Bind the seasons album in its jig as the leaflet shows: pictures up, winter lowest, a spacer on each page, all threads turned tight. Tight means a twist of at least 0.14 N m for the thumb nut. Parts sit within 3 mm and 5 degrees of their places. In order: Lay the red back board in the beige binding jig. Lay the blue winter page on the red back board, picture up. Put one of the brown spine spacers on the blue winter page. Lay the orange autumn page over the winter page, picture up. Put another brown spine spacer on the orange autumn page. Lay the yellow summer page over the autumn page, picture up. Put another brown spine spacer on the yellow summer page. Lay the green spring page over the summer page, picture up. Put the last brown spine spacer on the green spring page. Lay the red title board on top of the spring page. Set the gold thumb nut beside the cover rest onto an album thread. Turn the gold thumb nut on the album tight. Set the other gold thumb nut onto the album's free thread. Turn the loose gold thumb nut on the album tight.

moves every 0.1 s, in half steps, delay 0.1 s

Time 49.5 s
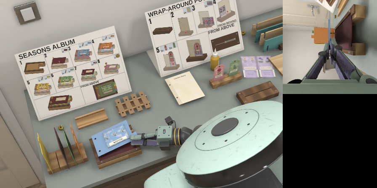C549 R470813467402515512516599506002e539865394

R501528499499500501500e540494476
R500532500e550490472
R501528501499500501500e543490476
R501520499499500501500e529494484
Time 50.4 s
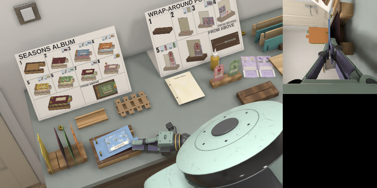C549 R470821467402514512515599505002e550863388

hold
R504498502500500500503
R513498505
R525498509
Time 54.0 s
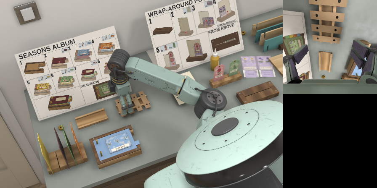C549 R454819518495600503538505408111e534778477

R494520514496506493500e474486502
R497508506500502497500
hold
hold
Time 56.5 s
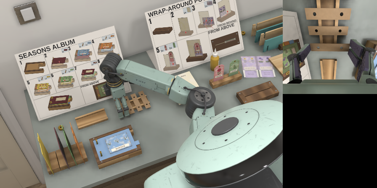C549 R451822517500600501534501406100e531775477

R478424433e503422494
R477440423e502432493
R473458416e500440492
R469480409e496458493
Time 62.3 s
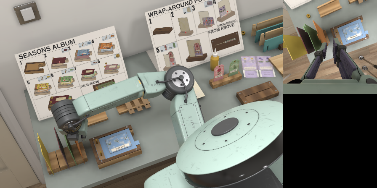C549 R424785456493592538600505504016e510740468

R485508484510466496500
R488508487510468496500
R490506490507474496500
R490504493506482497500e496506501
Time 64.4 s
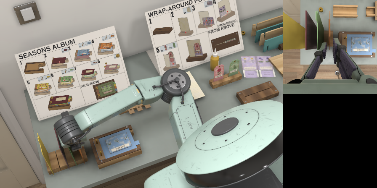C549 R418796456485589543594499534015e508745470

hold
hold
hold
hold
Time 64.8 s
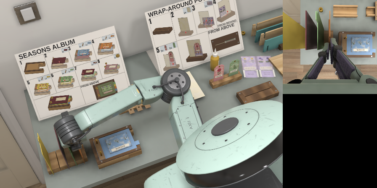C549 R418796456485589543594499534002e508745470

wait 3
R500488500
R503474500499500501500
R511462506497500508500
R518456513495500515500
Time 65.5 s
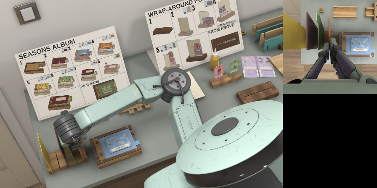C549 R419792456485589542594500534001e511743470

R529458522492498524500
R539466527489500529500
R544478527488500534500
R547486524486500535500
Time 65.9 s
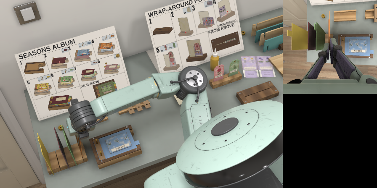C549 R425784461468587537592520534001e530749473

R552498520488500534500
R558508514486500532500e612592496
R560514512486500535500
R558514512486500535500
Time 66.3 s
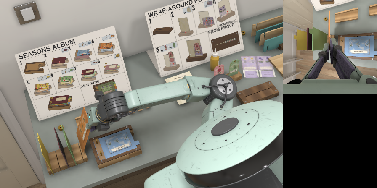C549 R437784465447580529584545531001e554767472

R560514512488500534500
R560514512488500534500
R556518510486500532500
R554524507485500534500
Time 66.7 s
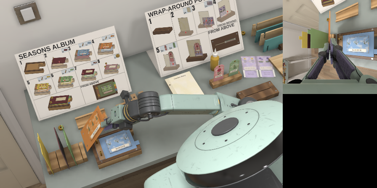C549 R449787467428566522570567525001e575792461

R548534504488500534500
R542542501488500534500
R538546500488500534500
R537548498486500532500
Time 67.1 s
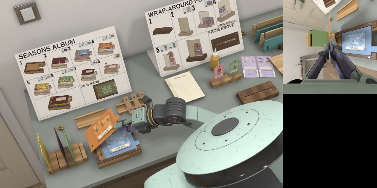C549 R459795468414548517550584518001e584822438

R537548498486500532500
R537548498486498532500
R533546500488498531500
R528544498489500527500
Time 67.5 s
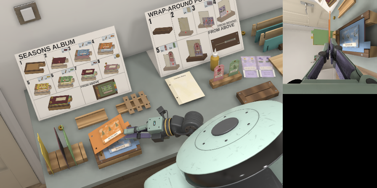C549 R467804467404526513527596510001e579845409

R518534499494500517500
R508522500496500507500
hold
R500504500500500500500
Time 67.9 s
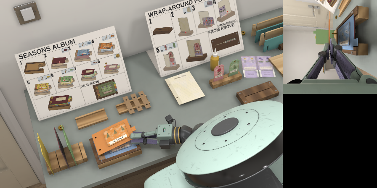C549 R470811467402516513516598506001e574851398

hold
hold
R500502500
R500504500
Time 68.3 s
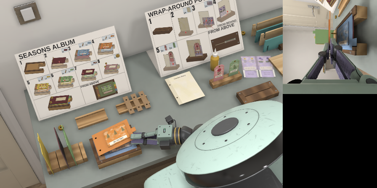C549 R470811467402516513516598506001e574851398

R500508500499500501500
R499512499
R500516500500500503500
R500522500498500504500e488512478
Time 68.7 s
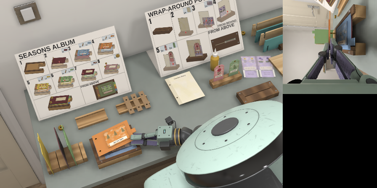C549 R470813467402515513516599506001e574852396

R501528501497500506500e487512471
R501532501497500506500e490508469
R503526500498500504500e494504476
R501520499498500504500e498504483
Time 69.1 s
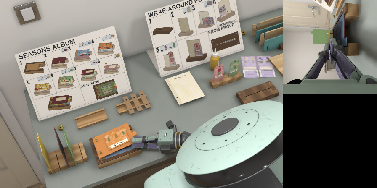C549 R470819467401511512511599504001e571854390

R500510500
hold
hold
hold
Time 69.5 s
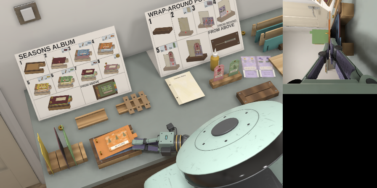C549 R470821467401510512510599503001e571854389

R500500500500500500510
hold
R504500502500500500503
R513498505
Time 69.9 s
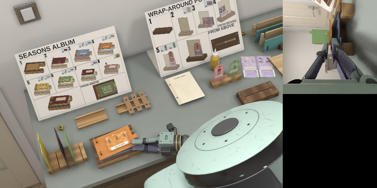C549 R470820467401509512510599504015e571854389

R525500509
R538496514
R539494515
R529496511e500498500
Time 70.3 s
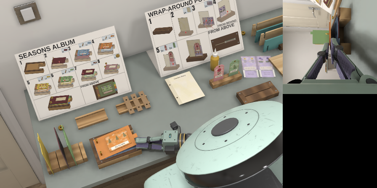C549 R476820470401510513510599503005e574853389

R517494509499500499500
R505486509495504494500
R498476513490510487500
R495462515484516480500
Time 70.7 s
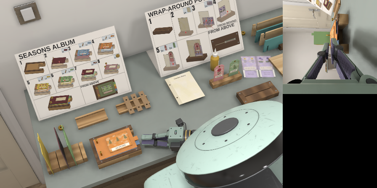C549 R479818472402513514513599500005e576851392

R494454517481518477500
R494448520480520475500
R494454522480520475500
R491458525480522475500
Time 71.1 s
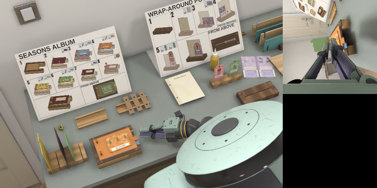C549 R478808476408533523530594484005e588836411

R489472529479522478540
R486484538479520478540
R485496545480520475540
R483500546480520475540
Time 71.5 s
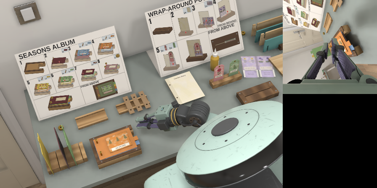C549 R476803483420552529542584465016e592817432

R483502546480520475540
R485502545480520475540
R485502545480520475540
R483502546480522475540
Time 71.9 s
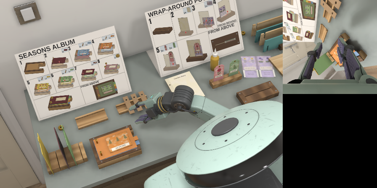C549 R472803492436571530550568447051e586800449

R483502546480520475540
R483500546481520474540
R485500545481520474537
R485502545481520474500
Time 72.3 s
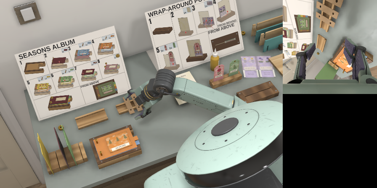C549 R469804502454585526552549430087e574784462

R485506545480520475500
R483514543480520475500
R482530545481520474500
R483546546481520474500
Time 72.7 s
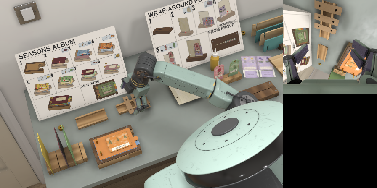C549 R465806511474595517548528417111e559774471

R485558545481520474500
R485562542480520475500
R486556538482518478500
R489544529488512484500
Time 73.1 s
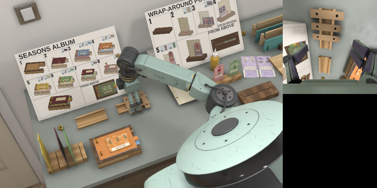C549 R462817521494600504538506408111e542773476

R495528518495506489500
hold
hold
hold
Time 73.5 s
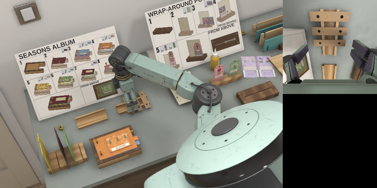C549 R461822524501600500535499406111e536773476

R499510501
R499522501
R499532499e501524501
R499534499
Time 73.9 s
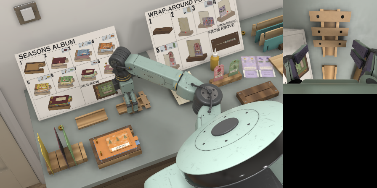C549 R461825524501600500535500406111e537776476

R500528500
R501516501
R500508500
hold
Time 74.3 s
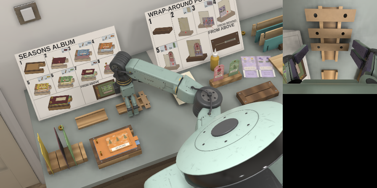C549 R461830524500600500535500406111e537778476

hold
R500500500500500500480
hold
hold
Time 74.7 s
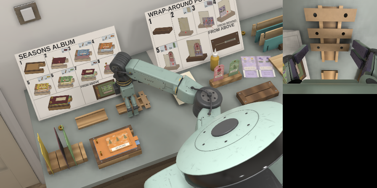C549 R461830524500600500535500406108e537778476

hold
hold
hold
hold
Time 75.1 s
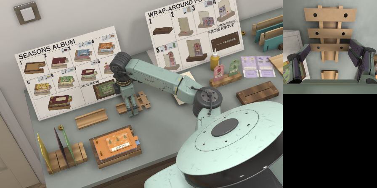C549 R461830524500600500535500406100e537778476

hold
R500486497
R499470493
R491450479
R481436463
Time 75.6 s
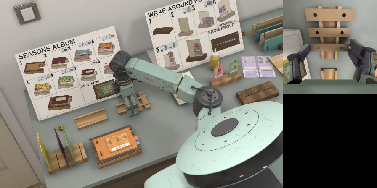C549 R460826523500600500535500406100e537775476

R475430447
R472432438e497448497
R468438431e497438494
R467448427e495430491
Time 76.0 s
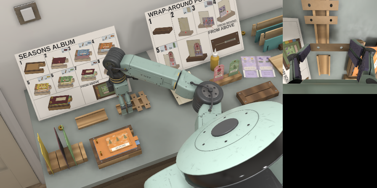C549 R455812511500600501535501406100e536765476

R463472420e493454493
R461488415
R459498410
R459498410
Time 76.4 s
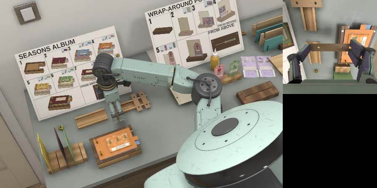C549 R447806494500600501535501406100e534758475

R460500411
R459502410499500501500
R463504420
R468508431
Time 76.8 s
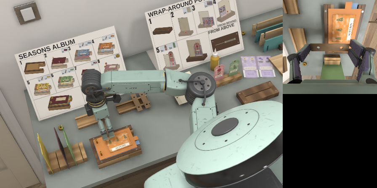C549 R438806475500600501535501406100e527756475

R477510453
R484508468
R493504487
hold
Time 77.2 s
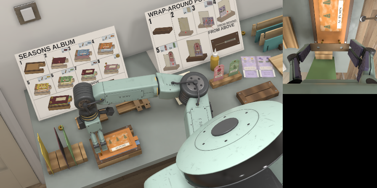C549 R434808466500600500535500406100e524756475

hold
hold
R500510500
R500522500
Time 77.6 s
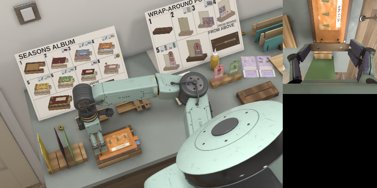C549 R434809466500600500535500406100e524757475

R500534500e501522504
R500538500e500530506
R501534501e501522504
R500526500
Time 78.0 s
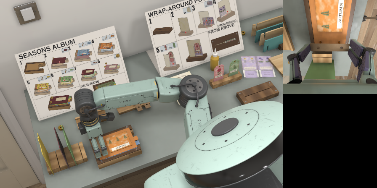C549 R434816466500600500535500406100e524761476

R500528500
R500530500
R500526500
R500518500
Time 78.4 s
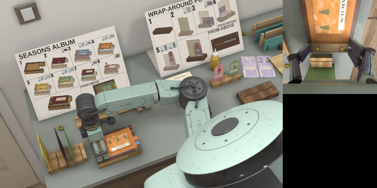C549 R434822466500600500535500406100e524764476

hold
hold
hold
R500500500499500499510
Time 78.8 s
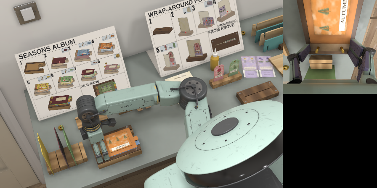C549 R434823466500600500535500406100e524764476

R500500500499500499506
hold
hold
R500490500
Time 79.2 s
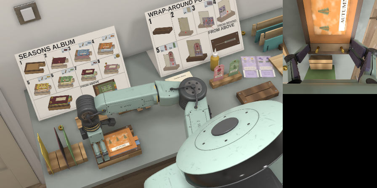C549 R434823466500600500535499406106e524764476

R500472500
R500450500500496500500
R497432497503490500500
R493426496506482497460
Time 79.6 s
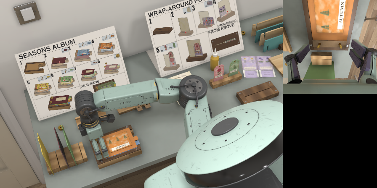C549 R434814466500600500538500407106e523759476

R489430494509474495460
R486438494511468495460
R486442494511464495460
R486444491511464495460
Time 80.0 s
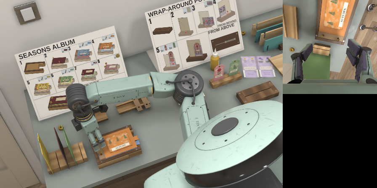C549 R431800465503600508557505418083e518751473

R485444490511464495460e473476489
R478454488510466496460e469478488
R472468485509466495460e464480488
R465478481510464493461
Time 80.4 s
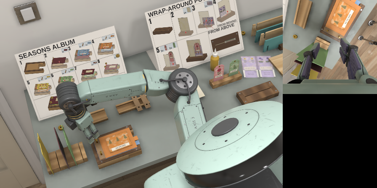C549 R427790462503599516576508436046e512746471

R458484476511464495500
R455488476513466496500
R457490475511466495500
R457490475511464495500
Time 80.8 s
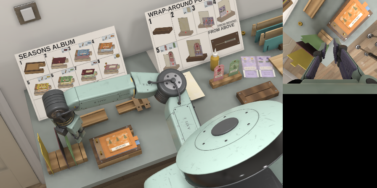C549 R418787457502597525591509459017e502742467

R457490475510464496500
R457490475511464498500
R457492475510466496500
R456494473511464495500
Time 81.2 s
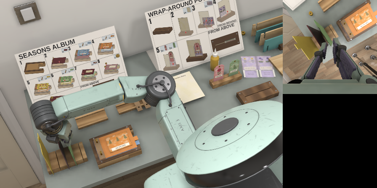C549 R409785452498595532598507484017e494740464

R457498475511464495500
R456504473513464496500
R457506475510466496500
R454508475510464496500
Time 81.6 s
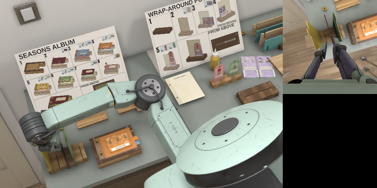C549 R400785446493592539599503510017e486740459

R455508476510464496500
R462508478510470496500
R474504484507478499500
R485504490504486499500
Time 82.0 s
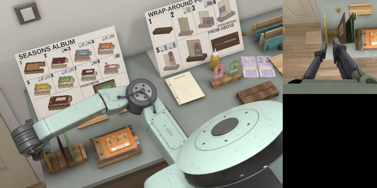C549 R392787442486589543595499532017e480740456

hold
R499500499
hold
hold
R497510506
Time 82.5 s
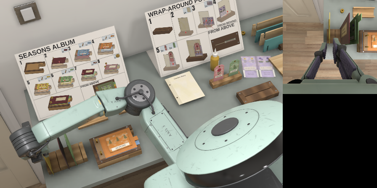C549 R391787441486589543594499534017e480740456

R497522511
R494532517e500524511
R492536518
R494532514
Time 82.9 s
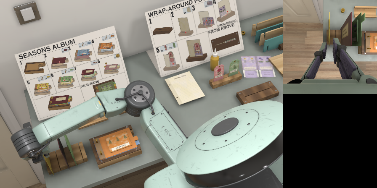C549 R390793444486589543594499534017e479744458

R498520510
R498508504
hold
hold
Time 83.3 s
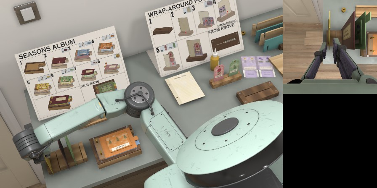C549 R389796445486589543594499534017e479745458

R500500500500500500484
hold
hold
hold
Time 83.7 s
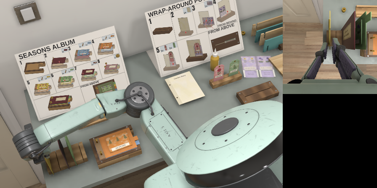C549 R389796446486589543594499534005e479745458

hold
hold
hold
hold
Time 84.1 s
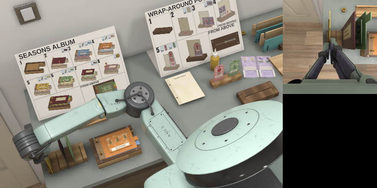C549 R389796446486589543594499534001e479745458

R500486500
R501470501500500503500
R507442504498500507500
R514422512495500513500
R519406518492500518500
